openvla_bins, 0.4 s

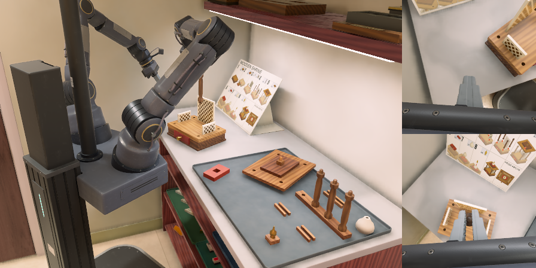R 0 -272 1489, 25 56 79, 88 21 -43, 10. L -191 -236 1729, 49 78 38, -4 46 -89, 0. Base. Camera 707, 1 -91 -42

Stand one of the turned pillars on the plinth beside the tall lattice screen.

111 93 166 128 125 125 0 128 128 128 128 128 128 0 128 128 128
